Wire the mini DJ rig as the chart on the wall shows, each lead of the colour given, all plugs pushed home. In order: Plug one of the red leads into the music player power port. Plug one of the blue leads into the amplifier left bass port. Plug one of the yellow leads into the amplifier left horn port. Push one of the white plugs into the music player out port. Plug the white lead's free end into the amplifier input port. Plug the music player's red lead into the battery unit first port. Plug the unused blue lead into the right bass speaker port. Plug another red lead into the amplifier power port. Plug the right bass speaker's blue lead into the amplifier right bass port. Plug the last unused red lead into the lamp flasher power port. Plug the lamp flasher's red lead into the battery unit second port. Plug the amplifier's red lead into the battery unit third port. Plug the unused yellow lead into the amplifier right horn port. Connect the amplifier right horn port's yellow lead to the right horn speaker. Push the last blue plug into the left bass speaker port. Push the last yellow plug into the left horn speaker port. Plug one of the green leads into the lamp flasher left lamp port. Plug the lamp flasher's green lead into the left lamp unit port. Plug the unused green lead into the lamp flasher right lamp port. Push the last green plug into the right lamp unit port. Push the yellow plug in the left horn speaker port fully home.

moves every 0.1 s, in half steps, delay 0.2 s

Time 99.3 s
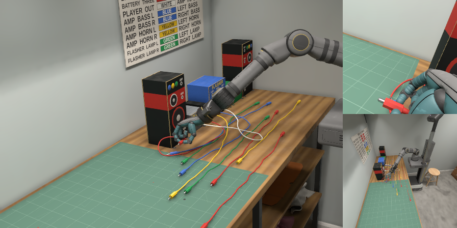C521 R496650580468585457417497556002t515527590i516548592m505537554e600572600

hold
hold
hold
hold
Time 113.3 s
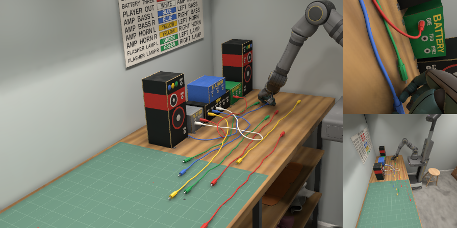C521 R597662696538586535437496577007t514525590i515554592m505536562e630554638

Ri500495500
Rt501497500i499500500
Rt501500499i501498499
Rt501504498i501496498m500500497
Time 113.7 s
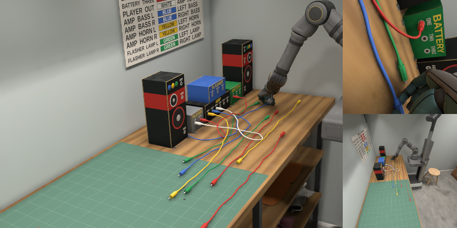C521 R596662696538586535437496577003t514527590i515550591m505536562e630554638

Rt501506498i501494497
hold
Rt501506498i501493498m500500497
R502500499
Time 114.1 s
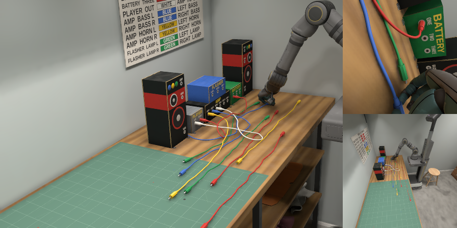C521 R596662696538586535437496578002t514528589i516549590m505537560e630554638

R500496500m500500497
R499488498t501507497m500500497
R499476498
R497460497t501505498i501495497m500500498
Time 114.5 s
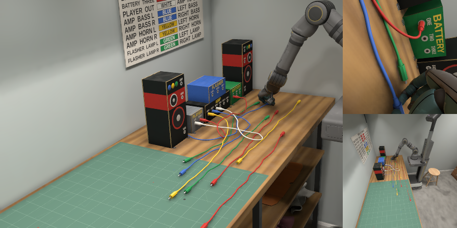C521 R596662696538586535437497577002t514528590i515548591m506537557e630554638

R495448498t500503499i500497498m500501498
R494444496m500501499
R494448496
R496460495i501497499m500500501
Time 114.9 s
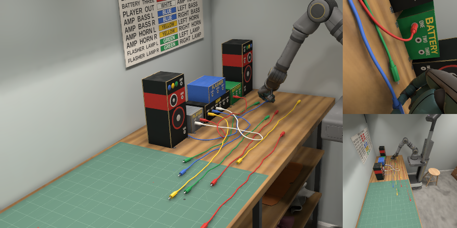C521 R596657695538586535437497578002t515528590i515548591m506537554e632551636

R497476499
hold
hold
hold
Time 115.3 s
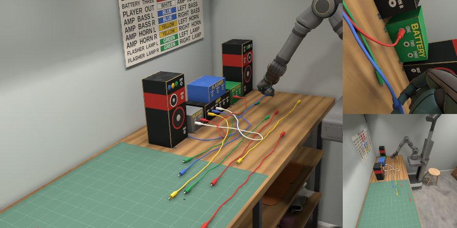C521 R595650695538586535437497578003t514528590i516548592m506537554e634546632

hold
B500504500
B500512500
R499498498 B500521500
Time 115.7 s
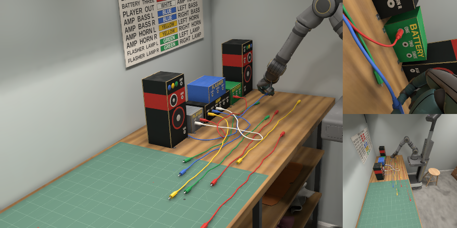C521 R595650695538586535437497578003t514528590i516548592m506537554e635546632

B499530500
B499538500
B499546500
B499553500
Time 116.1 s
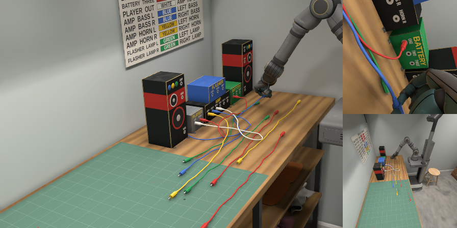C521 R590650687538586535437497578003t514528590i516548592m506537554e630546626

B499559500
B499563500
B499567499
B499571499
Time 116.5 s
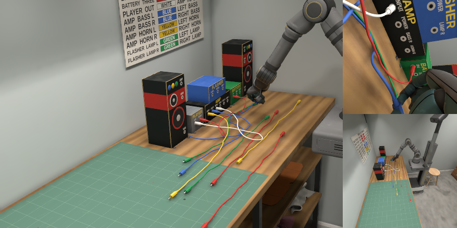C521 R578650667538586535437497578003t514528590i516548592m506537554e619546608

B499573500
B499573500
B499573500
B498571500
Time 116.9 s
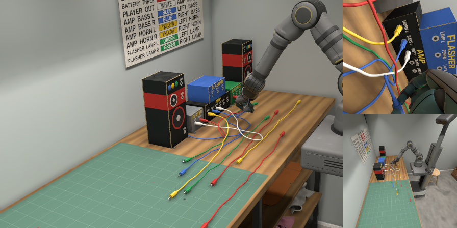C521 R562650642538586535437497578003t514528590i516548592m506537554e603546583

B498569500
B499565500
B499560500
B499554499
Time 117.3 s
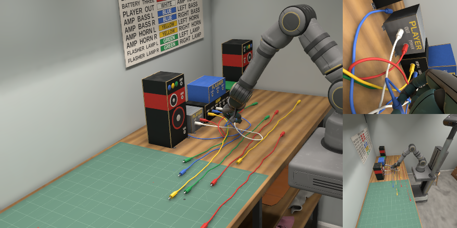C521 R546650618538586535437497578003t514528590i516548592m506537554e587546558

B499547499
B500539500
B500532500
Rt501503500i500496498 B500523500
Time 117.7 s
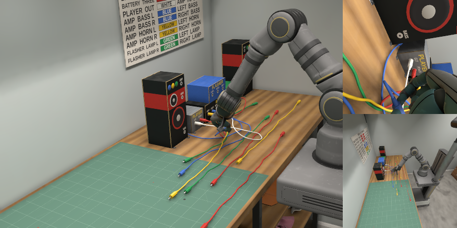C521 R534650599538586535437497578003t514528590i516548592m506537554e575546539

B499514500
hold
hold
hold
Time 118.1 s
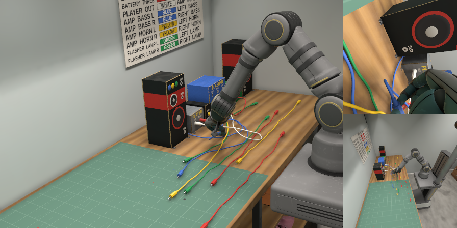C521 R530650592538586535437497578003t515527591i515548592m506537554e569546530

hold
R499498498
R496494489499500503500
R491486476497500503500
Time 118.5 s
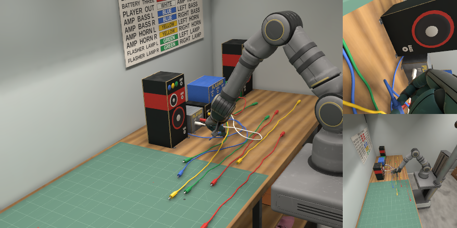C521 R530650593538586535437497578003t515527591i515548592m506537554e569546530

R482476458494498507500
R475466441493498509500
R467458425490498512500
R463450409488498513500
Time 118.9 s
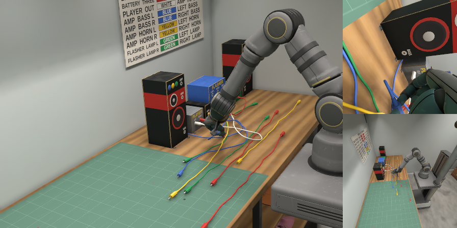C521 R528647588536587533437497578003t515527591i515548592m506537554e570545528

R458446401487496516500
R456442397485496516500t500504498
R455442395485496516500i501495497
R455442395485496516500t500505498i501494497m500500499
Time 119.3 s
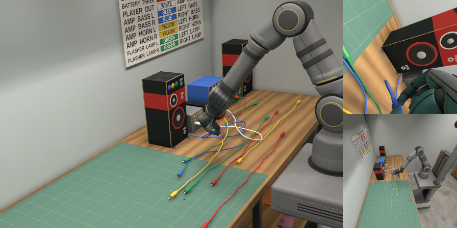C521 R522640574529591528436496577003t515527591i515548592m506537554e574539521

R456442397485496516500t500506497i501494496
R456442397485496516500t500507497i501493496
R456442397484496515500m500500499
R456442397484496515500
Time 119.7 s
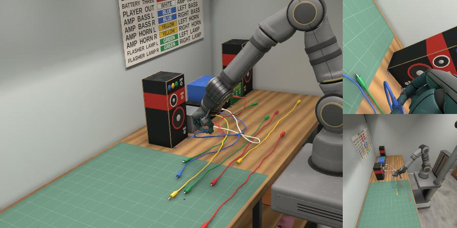C521 R514631557519596522435496576002t515528591i515548591m506537554e580534513

R456442397484498515500t500505498i501495497
R456442397485498516500t500504498
R456442397485496516500t500503499i501497498
R458440396485496516500m500500501
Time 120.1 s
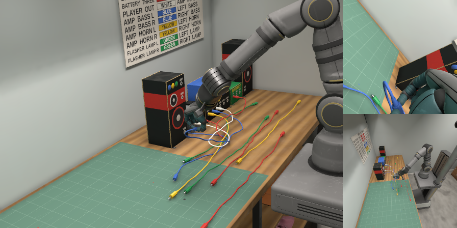C521 R507622540511598514434497575002t514528591i515548591m506537553e585531506

R456440397485496516500
R456438397485496516500
R457438399484496515500
R457438399482496515500t500504498i500496498
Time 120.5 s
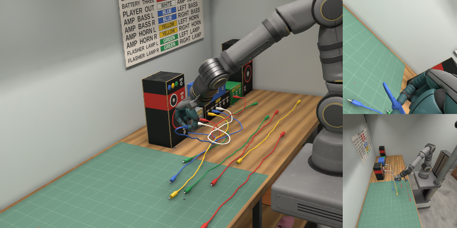C521 R500612524501600507433496574003t514527591i516548591m506537554e588530501

R458438401482496515500t500505498i500495498
R457436399485496516500t500504498m500500499
R458436401485496516500t500505498
R458436401485496516500i501494497
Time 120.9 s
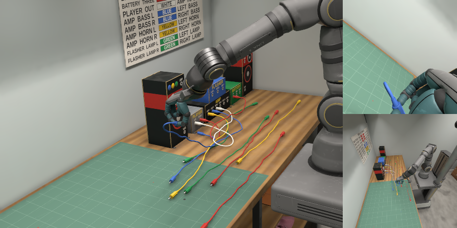C521 R493602507493600498431497573002t514528590i515548592m506537554e590530499

R458434402482496515500t501506497
R458432402484496515500t501507497i502493496
R458430402485496516500
R459430404485496516500t501508497i502492496
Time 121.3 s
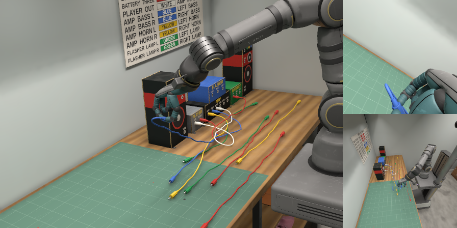C521 R486592491485598489430497572002t514528590i515548592m506537553e588530499

R460426406483496517500
R460424408482496515500
R461422410482496515500
R462418412485496516500
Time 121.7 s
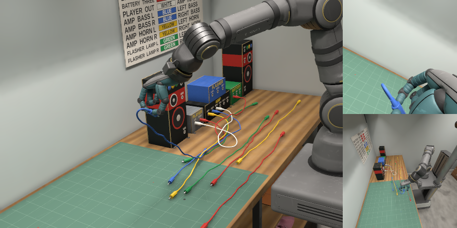C521 R480582477478596482429496571002t514528590i517547592m506537553e583532499

R464414417485498516500
R468410422485498516500
R472408433484498515500
R477408447484496515500
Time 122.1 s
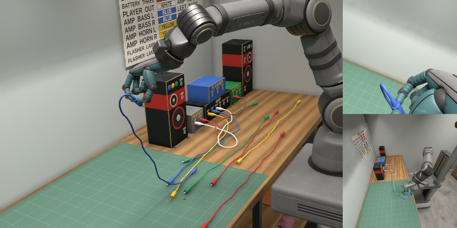C521 R473568460469591473428496570001t514528590i518547592m506537553e575534498

R484418463487496511500
R490430480489498511500
R495454491
Rt502507497i499493496
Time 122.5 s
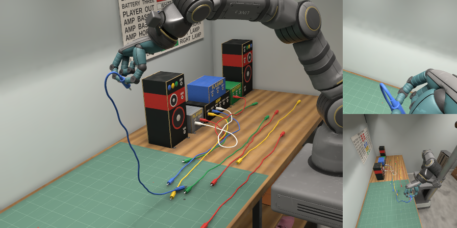C521 R469554451464586465427497569001t514528590i518547592m506537553e569537495

Rt502504498i499495497
R501496502t502503499i499496498
Rm500500501
hold
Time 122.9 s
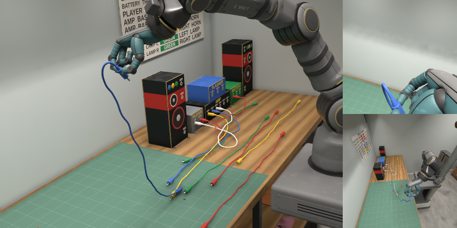C521 R468549450462585464427497569002t515528591i516548592m506537553e568538494

hold
hold
hold
hold
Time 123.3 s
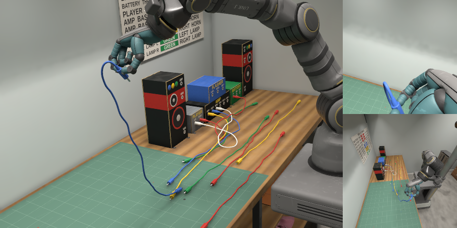C521 R468549450462585463427497569002t515527591i516547592m506537554e568538494

hold
B500497500
B500491500
R502496506 B500482500
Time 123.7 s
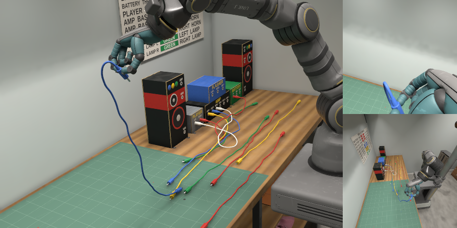C521 R468549450462585464427497569002t515527591i516547592m506537554e568538494

B500473501
B500465501
B500457501
B500451500
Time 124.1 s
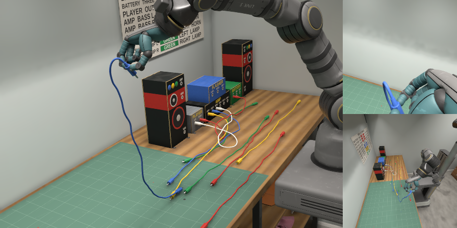C521 R473549457462585463427497568002t515527591i516547592m506537554e572538500

B500445501
B501439501
B501434501
B500431501
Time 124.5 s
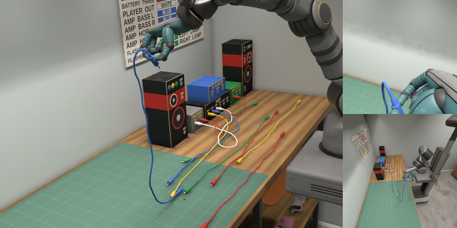C521 R485549474462585463427497568002t515527591i516547592m506537554e583538516

B500428501
B500426501
B500426501
B501426502
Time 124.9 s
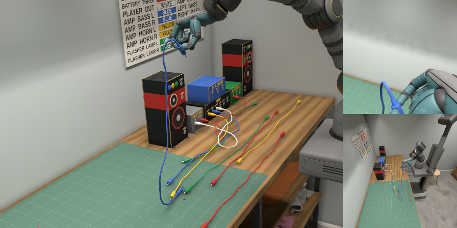C521 R499549495462585463427497568002t515527591i516547592m506537554e598538539

Rt499504498m500500501 B501428502
B500430501
B500433501
B500437501
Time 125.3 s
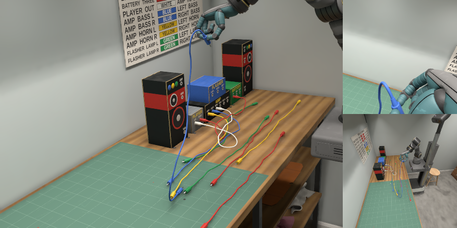C521 R518549524462585463427497568002t515527591i516547592m506537554e615538565

B500443501
B500449501
B501455501
B500463500
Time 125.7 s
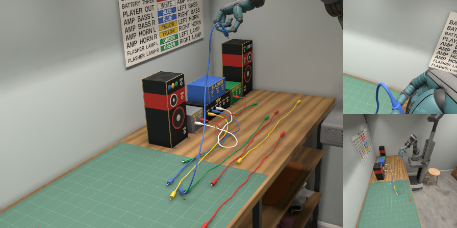C521 R532549545462585463426497568002t514527591i516547592m506537555e629538587

B500471500
B500479500
B500487501
hold
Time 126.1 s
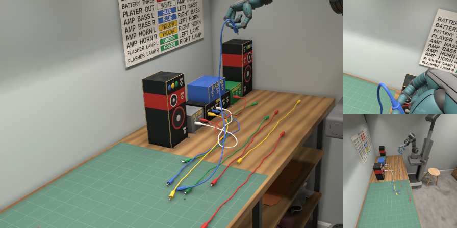C521 R540549557462585463426497567002t514527591i516547592m506537555e638538600

hold
hold
hold
hold
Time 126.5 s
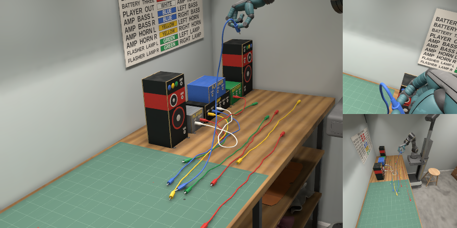C521 R541549558462585463426497567002t514527591i516547592m506537555e640538603

hold
hold
hold
hold
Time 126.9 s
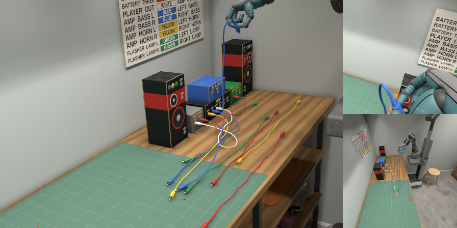C521 R541549558462585463426497567002t514527591i516547592m506537555e640538603

hold
hold
hold
hold
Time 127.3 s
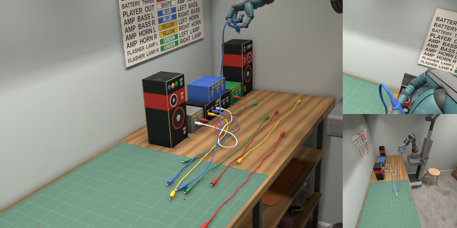C521 R541549558462585463426497567002t514527591i516547592m506537555e640538603

hold
hold
hold
hold
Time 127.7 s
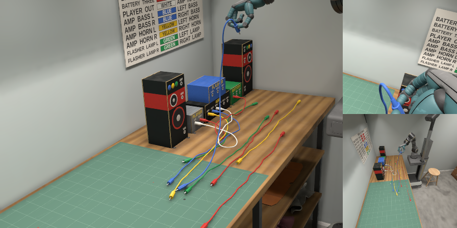C521 R541549558462585463426497567002t514527591i516547592m506537555e640538603

hold
hold
hold
Re489506510
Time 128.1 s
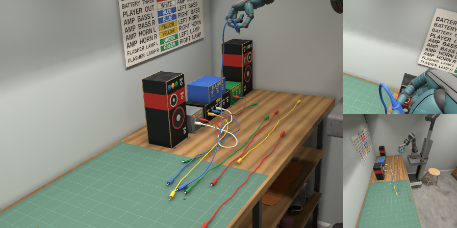C521 R541549558462585463426497567002t514527591i516547592m506537555e640538603

Re481510518
Re477512523
Re477514523
R503496508501498502500e479510525
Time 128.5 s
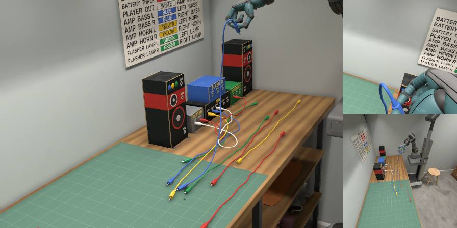C521 R541549558462585463426497567002t514527591i516547592m506537555e639539604

R505492519505494502500
R511490536508490505500
R517500560516484509500
R526516578521478511500
